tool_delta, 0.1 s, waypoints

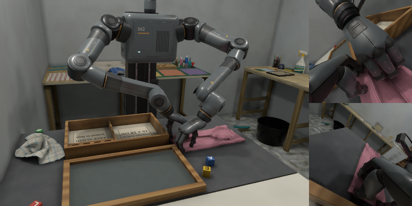R 125 522 960, 0 100 0, 97 0 24, 35, tips 17 21 124, 26 72 124, 6 72 124, -15 73 121. L 157 521 872, -1 100 -1, 95 1 32, 35, tips 17 -21 124, 26 -72 125, 6 -72 125, -15 -73 121. Base. Camera 541, 1 36 93, 100 -4 0

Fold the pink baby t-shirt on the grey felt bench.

R500499503501500500501t500500499i500501500m500500500r500499501 L500500503500500499501t500500501i500501500m500499500r500500500 B500500500
